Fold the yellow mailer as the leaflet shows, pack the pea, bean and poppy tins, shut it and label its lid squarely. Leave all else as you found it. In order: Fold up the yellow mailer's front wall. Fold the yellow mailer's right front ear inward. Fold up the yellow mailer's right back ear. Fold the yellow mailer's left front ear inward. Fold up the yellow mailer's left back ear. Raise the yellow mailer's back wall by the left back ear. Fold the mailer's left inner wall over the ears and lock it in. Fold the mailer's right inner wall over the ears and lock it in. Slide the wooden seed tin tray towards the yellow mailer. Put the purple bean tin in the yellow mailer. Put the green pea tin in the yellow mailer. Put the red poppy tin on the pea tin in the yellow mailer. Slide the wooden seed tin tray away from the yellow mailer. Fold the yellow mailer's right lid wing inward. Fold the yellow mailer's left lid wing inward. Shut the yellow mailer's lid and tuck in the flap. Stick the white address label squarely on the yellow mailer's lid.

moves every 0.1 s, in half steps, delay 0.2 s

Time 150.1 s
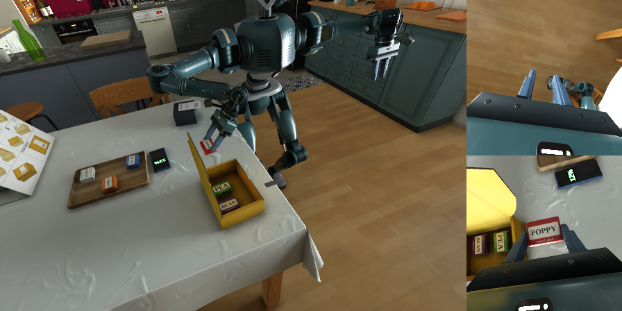C542 R468635416440576475461500592065e430580452 L644612484505599487407500464034e666578559

R538496405 Le499500499
R537500406
R529512418
R520528434
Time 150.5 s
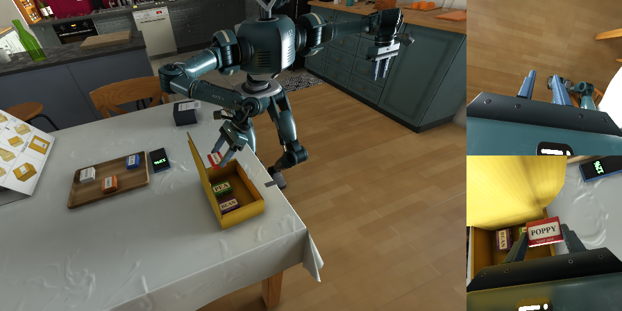C542 R476635395439576475462499592065e444576442 L644612484505599487407500464034e666578559

R504546457
R492556479
R491554492
R494542497
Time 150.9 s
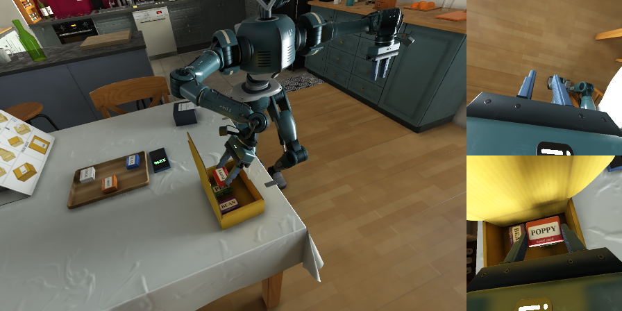C542 R478644385440575475461500592065e451581439 L644612484505599487407500464034e666578559

R497522500
R500508500
hold
hold
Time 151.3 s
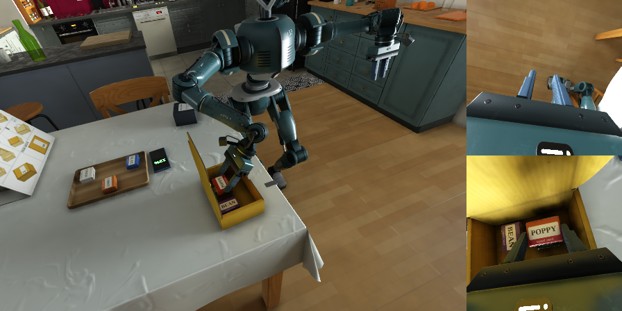C542 R478650384440576474461500592065e452584438 L644612484505599487407500464034e666578559

R500498500500500500510
R500498500500500500509
hold
hold
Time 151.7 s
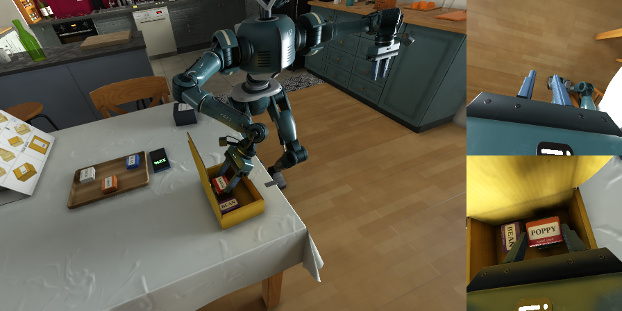C542 R478650384440576474461500592075e452584438 L644612484505599487407500464034e666578559

hold
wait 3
R506460505
R511424515500500500503e489464503 Le500502500
R502428534e476462511
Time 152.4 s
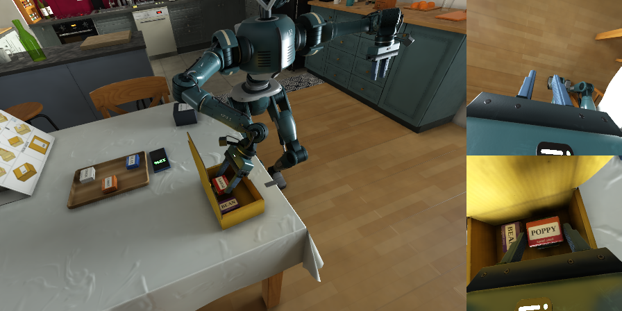C542 R478647385440576474461500592074e451582439 L644612484505599487407500464034e666578559

R488454551500500500504
R473478571
R466492585501502501503
R462500592
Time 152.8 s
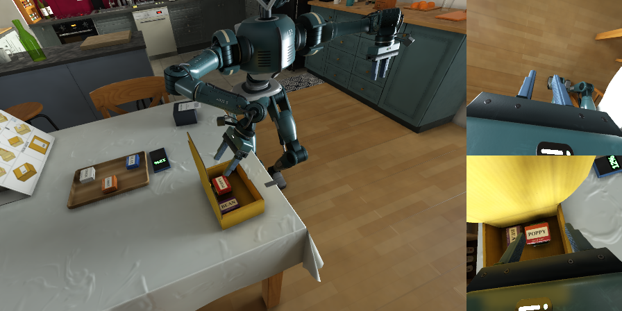C542 R476635396440576474460501592079e443577443 L644612484505599487407500464034e666578559

R460502594501500501504
R460502594e445502545
R459502590500502500500e450502546
R451504574e444508555
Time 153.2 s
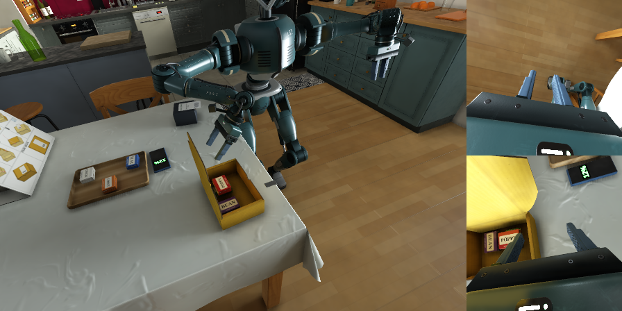C542 R468635416440575474460500592086e430578452 L644612484505599487407500464034e666578559

R439506558e445506566
R421508533500502503500
R410508507500504503500
R404510496502504504500
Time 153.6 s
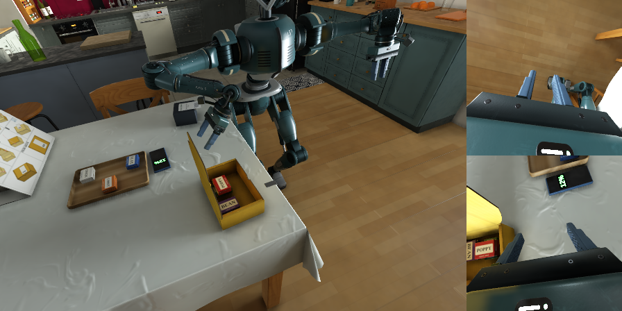C542 R454636428439575474461501592086e417580467 L644612484505599487407500464034e666578559

R399510492499502504500
R400510490499502504500
R400508490499502504500
R400508490497502503500
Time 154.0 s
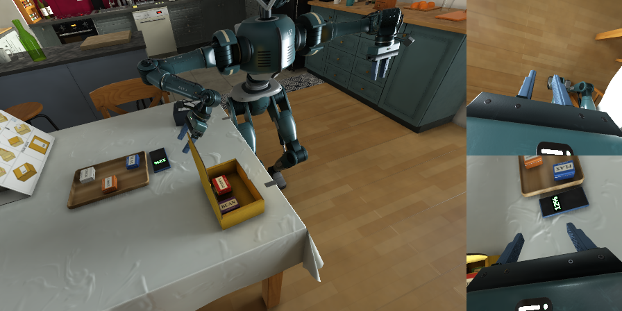C542 R432638427437573475463500593086e408582485 L644612484505599487407500464034e666578559

R400510490497502503500e486508566
R405514492499502504500
R415520493499502504500
R433542493
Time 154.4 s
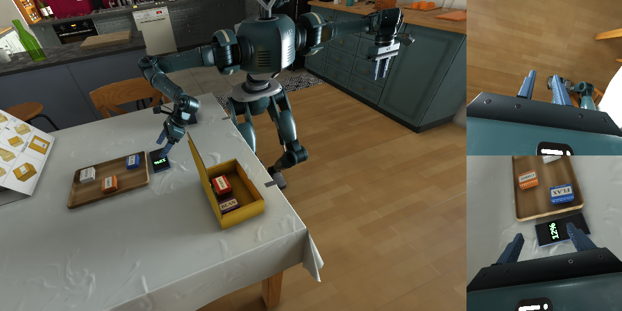C542 R410641425435572475465500594086e405583499 L644612484505599487407500464034e666578559

R456558495
R480540495
R496512499
hold
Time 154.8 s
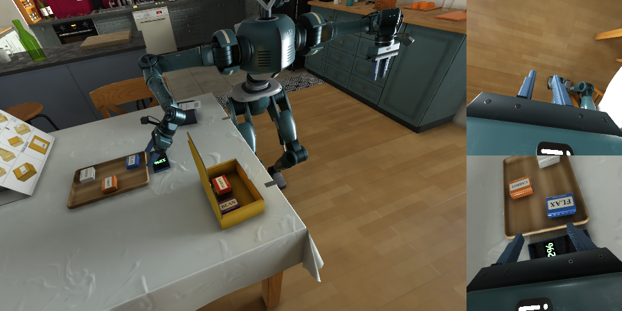C542 R399650423434571476465500594086e405583500 L644612484505599487407500464034e666578559

hold
R494516503
R487530505
R487528502
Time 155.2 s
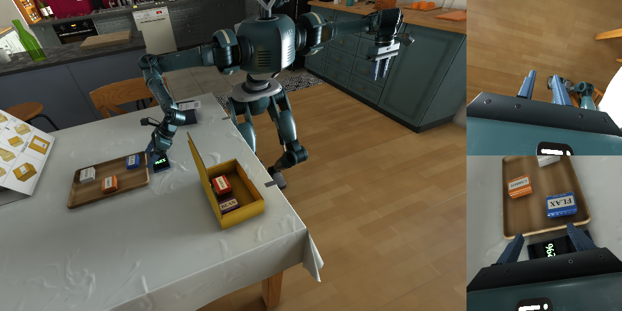C542 R399651424434571476465500594086e405583500 L644612484505599487407500464034e666578559

R491518498
R487510496
R477502493
R461502489e500508506
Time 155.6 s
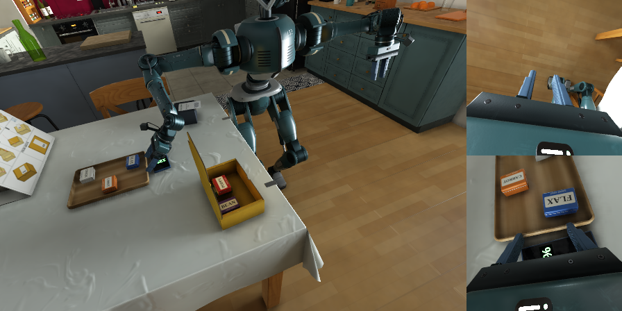C542 R396656424434571475465500594086e405582498 L644612484505599487407500464034e666578559

R450502484
R444502484
R447502484
R458502489
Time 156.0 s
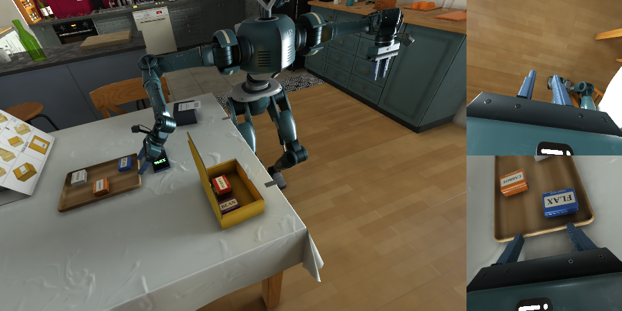C542 R386656420434571475465500594086e405583499 L644612484505599487407500464034e666578559

R473500491
R486500495
hold
hold
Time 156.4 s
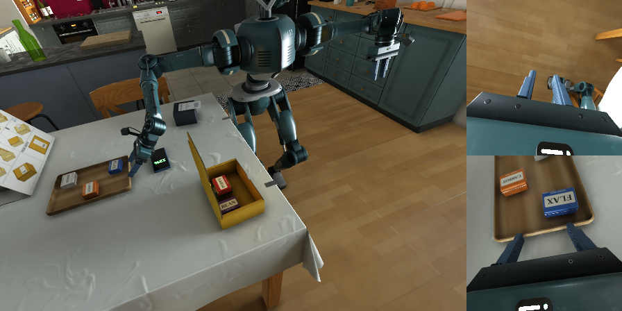C542 R380656419434571475465500594086e405583499 L644612484505599487407500464034e666578559

R524468509
R549436515500500500495
R563438511504490498500
R568458505510476495496e500506521
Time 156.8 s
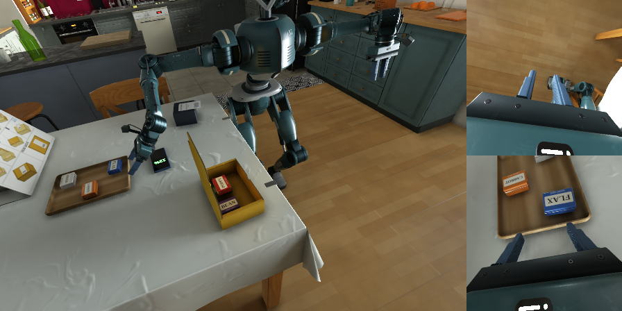C542 R385649420434571475465500594081e404583502 L644612484505599487407500464034e666578558

R569474501514470494500
R571482500514468494496
R572486498514466494500
R572486498514466494495
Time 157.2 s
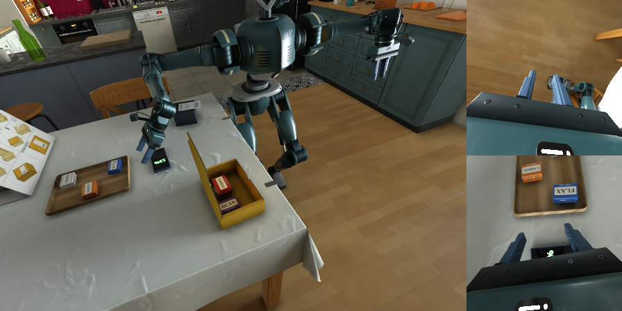C542 R400642421443576469446494584073e404583506 L644612484505599487407500464034e666578558

R574486500515468495500
R575486498515468495496
R575486498514466494500e502504486
R574486500515466492496e502506483
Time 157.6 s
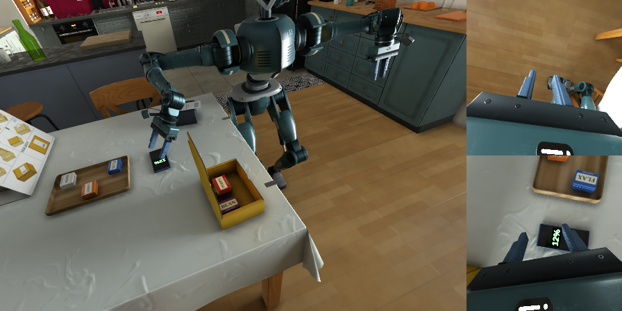C542 R417639421455582465426488566064e404582504 L644612484505599487407500464034e666578558

R574486500515466492500e501502482
R572488501514468494496e502502477
R575486501514468494500
R574484500514466494496
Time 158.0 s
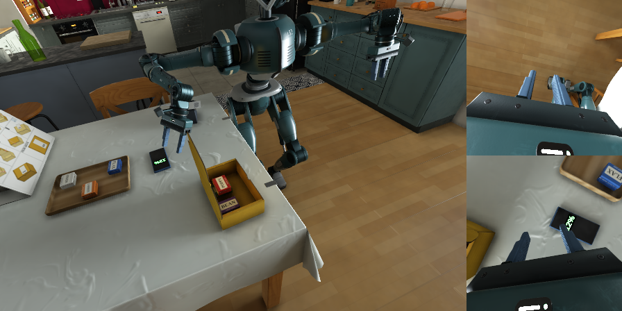C542 R433636421469588464411486544057e405583500 L644612484505599487407500464034e666578558

R572486501515466492500
R574486502515468492495
R574486502514468494500
R572486501514468494496
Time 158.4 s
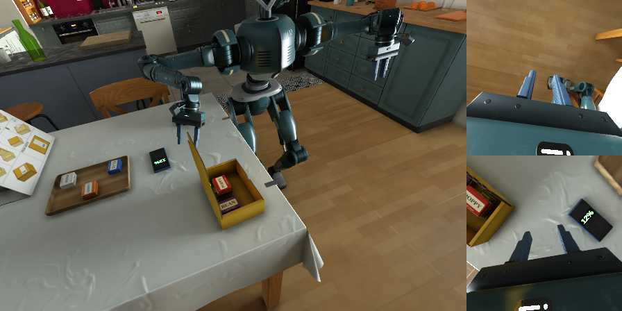C542 R450632421482593468402488518048e406582492 L644612484505599487407500464034e666578558

R574484502514466494500
R572486504514466494496
R572484504515468492500
R571484502515468492496
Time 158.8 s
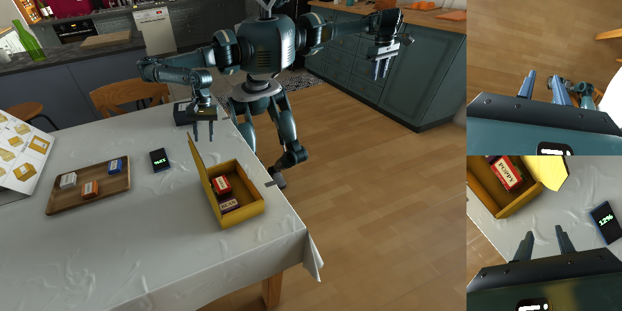C542 R466629422494597475401491491040e409580481 L644612484505599487407500464034e666578558

R572484504512466492500
R567486504512468492500
R540492501508482497500
R513498501
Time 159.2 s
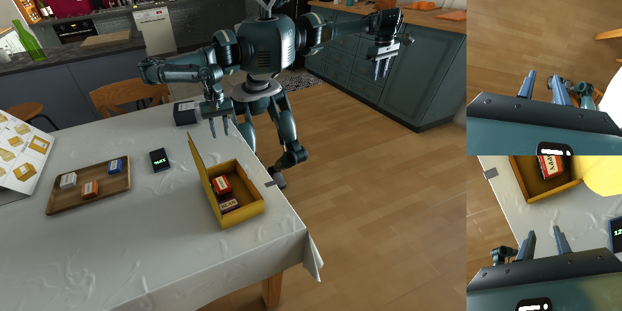C542 R482626423504599486406499466036e415579470 L644612484505599487407500464034e666578558

hold
hold
hold
hold
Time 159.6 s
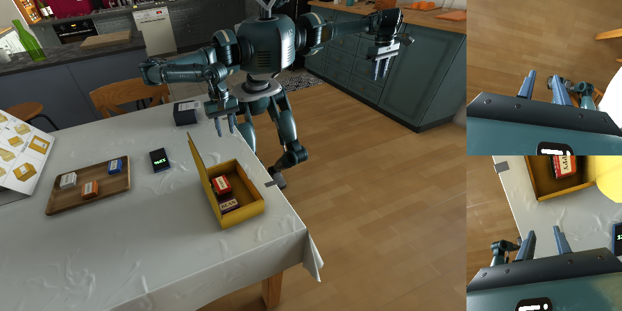C542 R483625423505599487407500464036e416578468 L644612484505599487407500464034e666578558

R500500500 B501501499
B502503495
B504505490
B506508485
B509511480
B511514475
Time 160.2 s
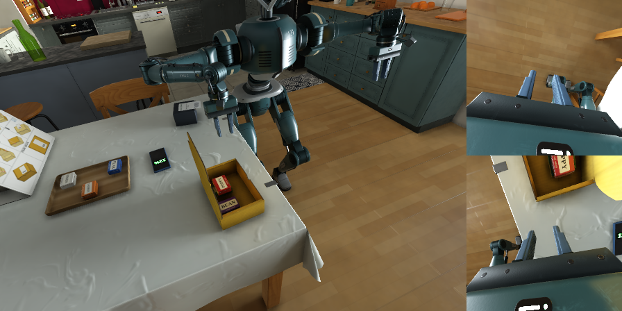C542 R483625424504599487406500467036e417578471 L645612480505599487406500467034e669578554

B513516471
B515518467
B517520462
B519523457
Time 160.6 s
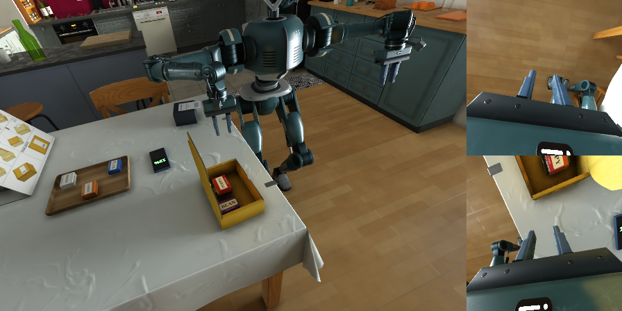C542 R481625425503599486403500476036e419578478 L648612467504599486403500475034e678578539

B521525454
B523526450
B524528446
B526530443
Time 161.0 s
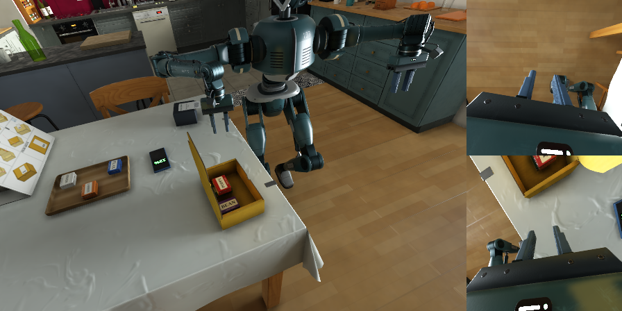C542 R478625428501599486401500490036e425578490 L649612446502599486401500489034e689578513

B527532441
B528532438
B529533435
B531535433
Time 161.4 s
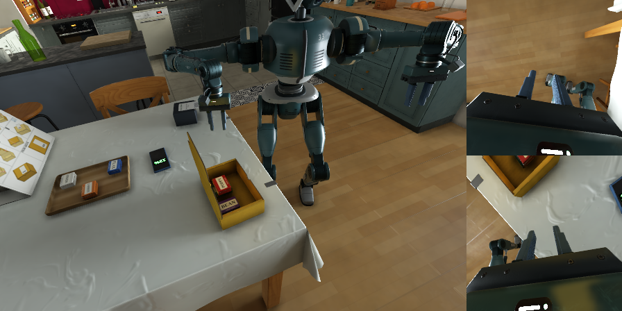C542 R475625433499599486400500508036e434578503 L647612419499599486400500508034e698578477

B531536433
B531536432
B532536430
B533537429
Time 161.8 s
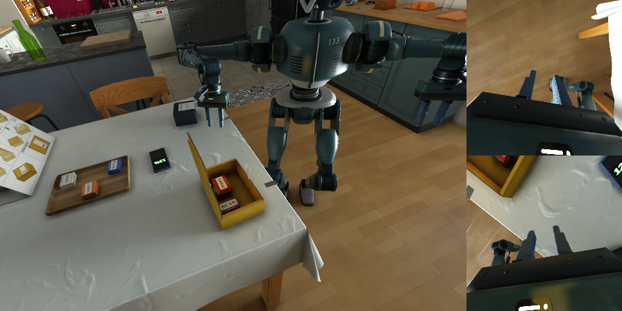C542 R473625439496599487404500529036e447578516 L638612390496599487404500528034e700578436

B533537429
B532537430
B532536431
B532536431
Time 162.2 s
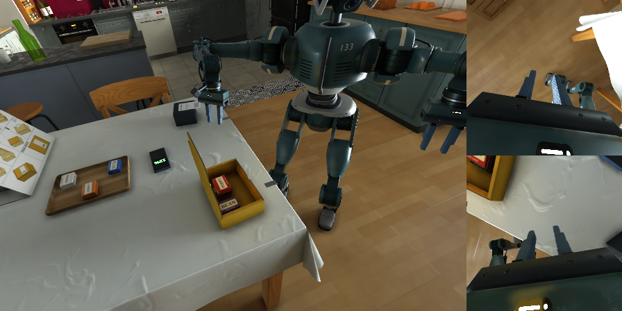C542 R472625446493599488413500549036e464578526 L622612361493599488413500548034e693578393

B531535433
B530535433
B529533436
B528532439
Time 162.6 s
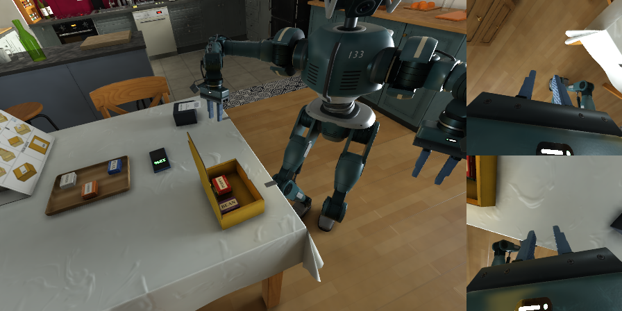C542 R472625452491599490425500566036e481578533 L602612338491599490425500566034e677578354

B526530442
B525529445
B524528447
B522526451
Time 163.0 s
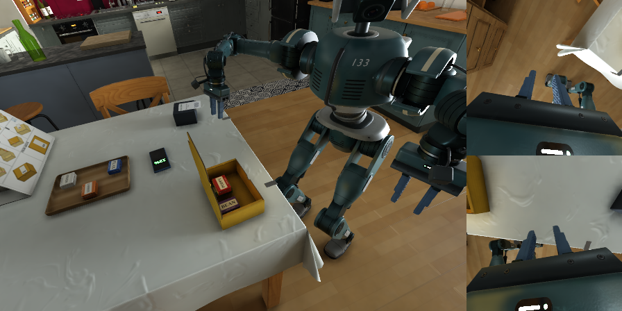C542 R474625457489599492438500579036e497578535 L580612322489599491438500578034e657578323

B520524456
B518522459
B516519463
B514517468
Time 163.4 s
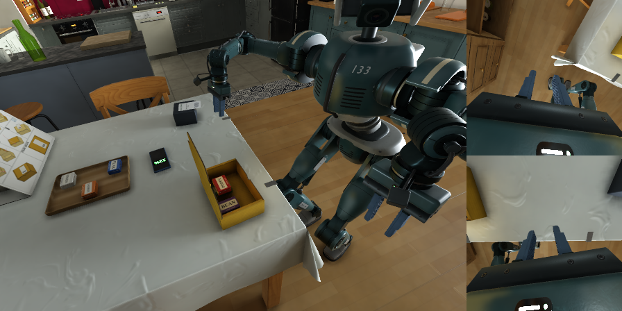C542 R475625461488599493450500587036e510578535 L562612312488599493449500586034e638578303

B512515473
B510512478
B507510482
B505507488
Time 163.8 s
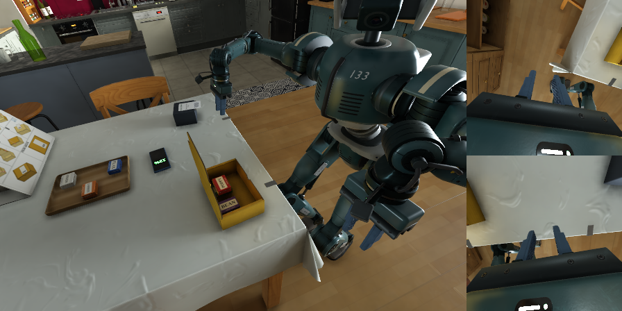C542 R477625463487599494458500591036e517578534 L550612307487599494457500590034e625578291

B503504493
hold
hold
hold
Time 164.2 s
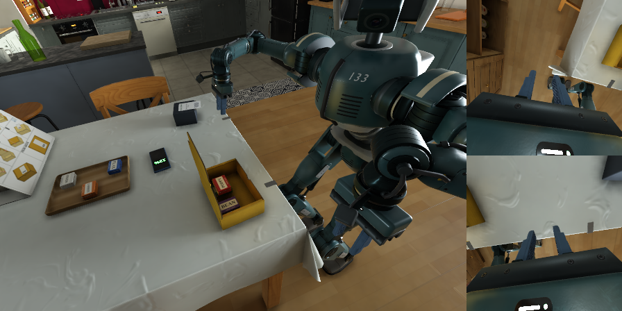C542 R477625464487599495460500592036e519578533 L546612306487599494460500591034e621578288

hold
R500500494 L496502504
R505500464 L480512528
R511500432 L463524550
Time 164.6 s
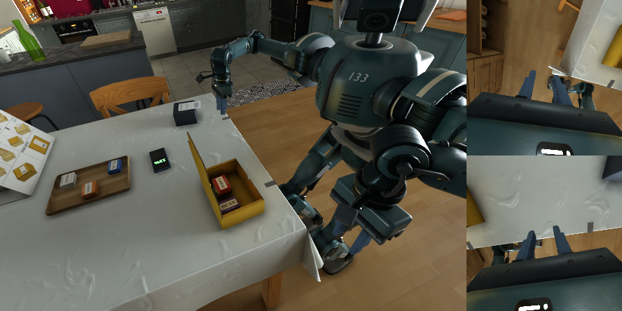C542 R477625464487599495460500592036e519578533 L546612306487599494459500591034e621578288

R513502417 L453528560
R513500417 L453528563
R513500417 L455528564501502501500
R514500423 L455528562
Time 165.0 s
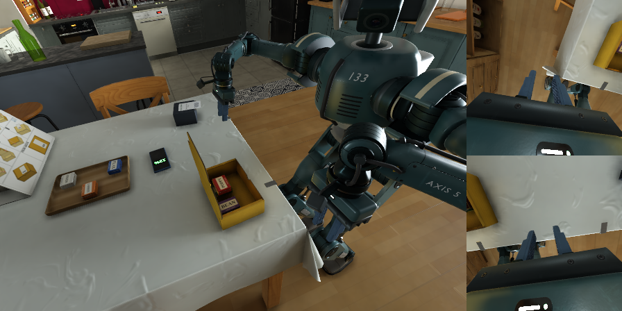C542 R480625447487599495460499592036e507577522 L536618319488599494459501591034e607579288

R509500451e471492460 L455528562e425502510
R502500486e494490492 L459524557
Re501494501 L475512537
L492504512
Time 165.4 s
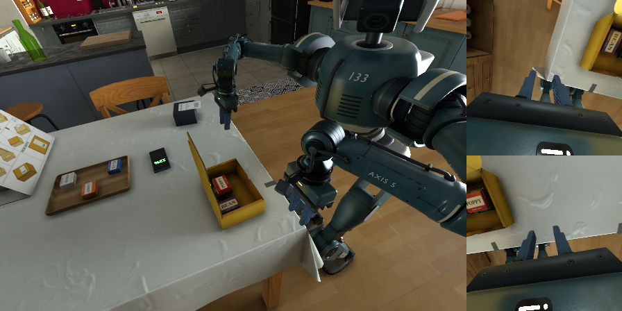C542 R482625436487599495460499592036e500576513 L526624332488599494460500592034e591580290

hold
hold
L500500500
hold
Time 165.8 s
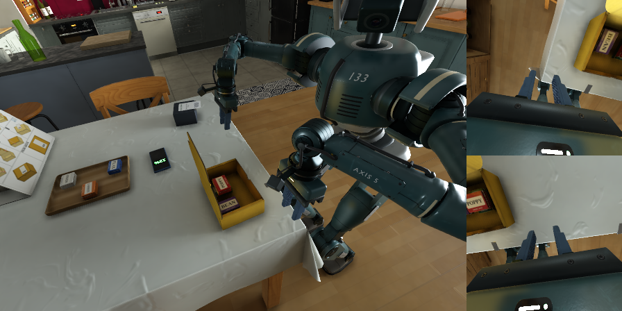C542 R482625436487599495460500592036e500575514 L525624334487599494460500592034e589581290

R491500498494494503500 L493498496500508506500
R478500491489482509500 L481494488501520514500
R470500489485472513500 L474490484501526520500
R468498487484470515500 L471488484502528521500
R468498487482470514500 L471488484502530521500
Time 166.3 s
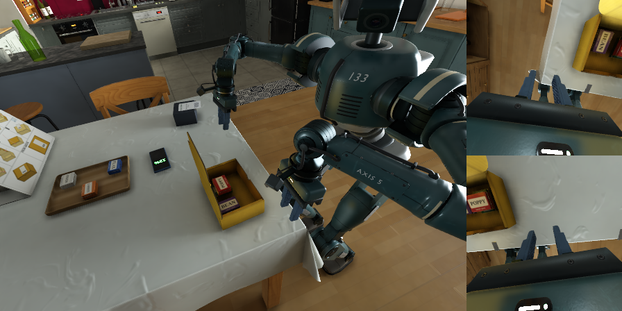C542 R479625435484598488452503587036e502577516 L523623332480598496469497595034e593581289

R468498487482470514500 L471488484502530521500
R468500487484470515500 L472488486502530521500
R468498487484470515500 L472486486501530523500
R471498487484470515500 L474488487502530521500
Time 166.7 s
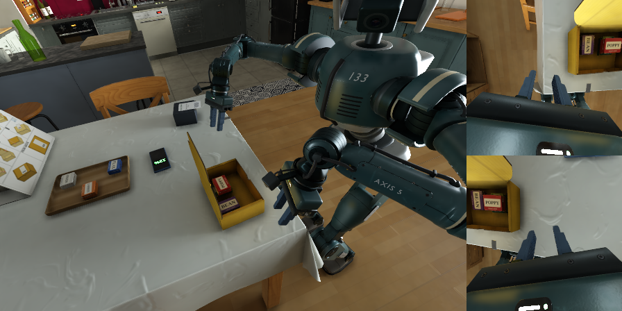C542 R472625432479593471432507573036e506579521 L516621328464593504493493599034e599582288

R470498489482470514500 L474488487502528521500
R470498489484470512500 L472488486502528521500
R473498488484470515500 L474488487502530521500
R473498488484470515500 L474486487501530523500
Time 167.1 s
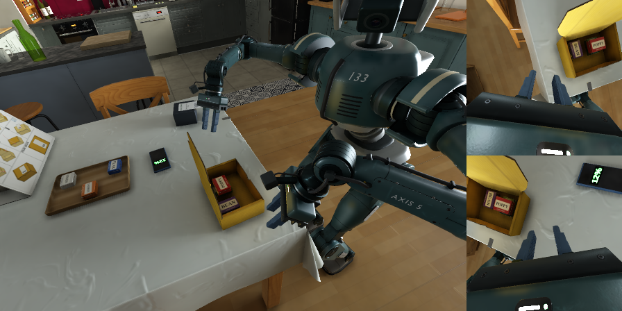C542 R465625429478586454416508554036e508581524 L510618325451586515516492598034e605584288

R473498488484470515500 L475486488502530521500
R471498487482470514500 L474488487502530521500
R474498487482470514500 L473488488502530521500
R475496483482470511493 L473488497504530520503
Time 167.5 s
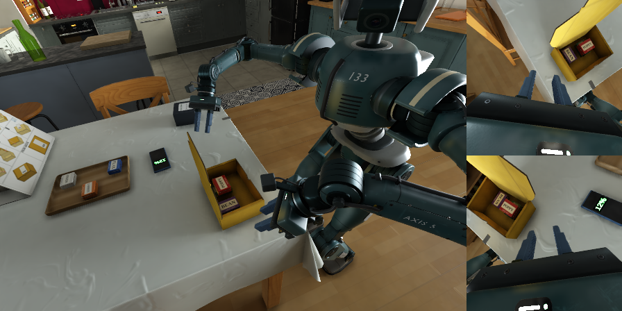C542 R459625427482577438405504532036e509583524 L504615322443577528540496592034e607586288

R481496477480470504500 L473490508511528518500
R482496473479470500488 L474492517515528516500e482512502
R483494471479470500500 L474492520515530516500
R485494472477470501494e473522462 L473492521516530515500
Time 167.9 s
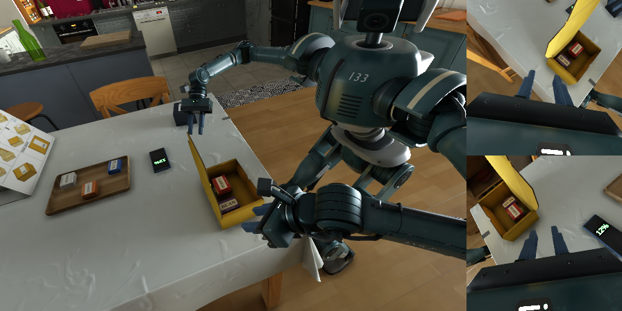C542 R454624422494566425401502510024e505587520 L498612322440566545559498581037e603589288

R485496472479470500500e473522456 L474492520516530515500
R483496474479470500494e471526449 L474492520516530515503
R483496474479470500500e471526443 L475494521515530513500
R485494475479470500492e469522436 L475492521515528513500
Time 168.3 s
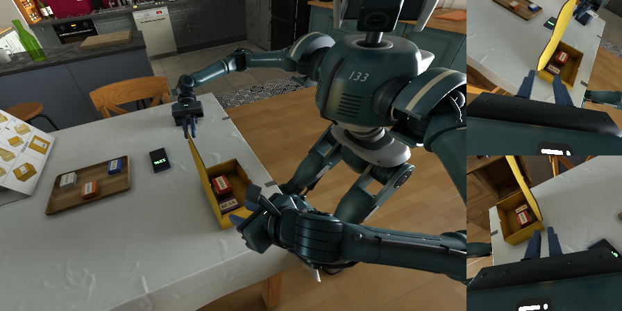C542 R450623416513552416401503486011e499593510 L492610326446552566576498565037e594593290

R483494474479470500500e470524424 L475490518516528515500
R488496459482476499500 L474492528515524513500
R496498434490486499500 L471496549509518508500
R499498436496494499500 L466498569504510504497
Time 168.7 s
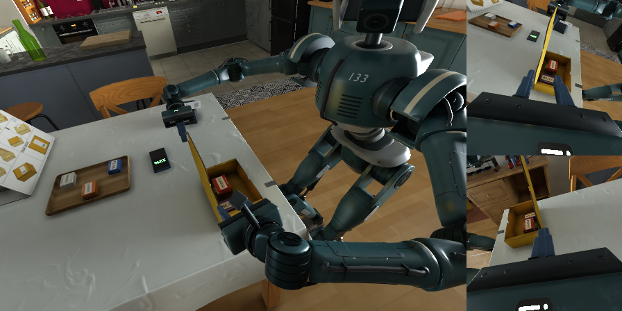C542 R447621410533537413407499464000e492598494 L487608331457538582589500546040e582599295

R499500469 L463498582503504503496
L463498585
R499500501 L468498579499498501497e467498518
L477500555
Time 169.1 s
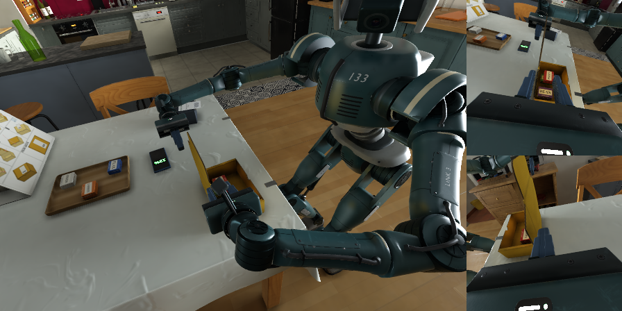C542 R446621400538534414409499459000e490598486 L479608347462534586592502540036e572602301

L490500523500500500497
L499500504
L500498500500500500497
hold
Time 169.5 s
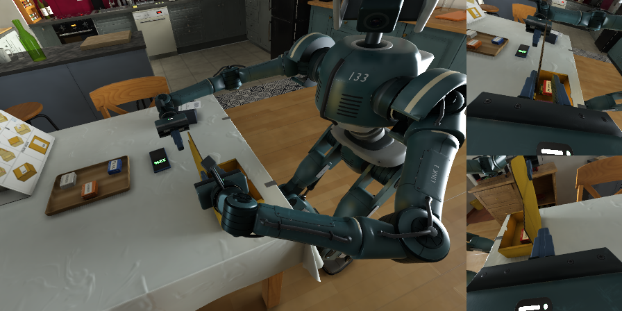C542 R446621400537534414408499460000e490598486 L475608356462534586592502540030e569601303

L500500500500500500497
L500500500500500500474
hold
hold
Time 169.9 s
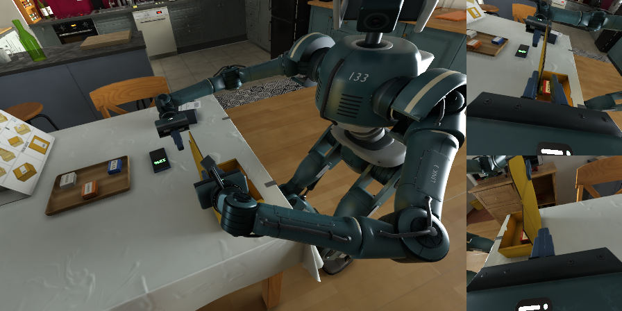C542 R446621400537534414408499460000e490598486 L475608356462534586592502540019e569601303

hold
hold
hold
hold
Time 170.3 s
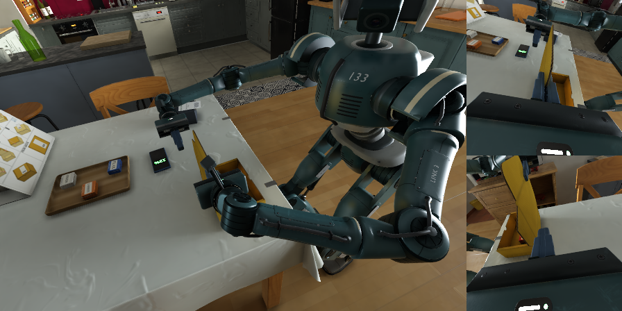C542 R446621400537534414408499460000e490598486 L474608356462534586592502540002e569601303

hold
R511500488
R523500478500500500514
R528500490
R527500506500500500525
R527500506
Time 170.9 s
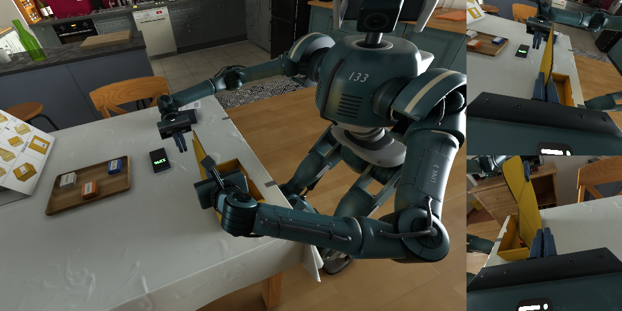C542 R450621397537534414408499460012e491599488 L474608356462534586592502540002e569601303

R527500500500500500521
R529500492
R527502482500498500514
R523502472
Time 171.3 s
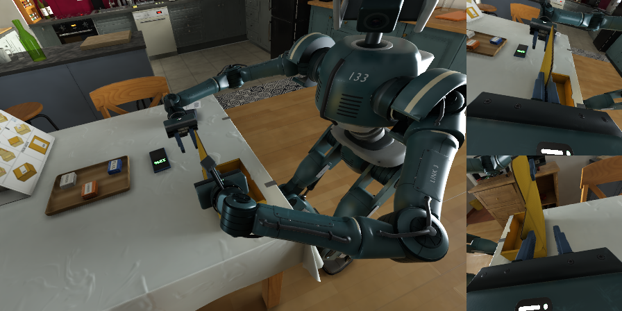C542 R456621398537534414408498460042e493600494 L475608356464534587592502538002e569601303

R518502465500500500494e497498492
R518502462
R518502462500502500482
R521500462
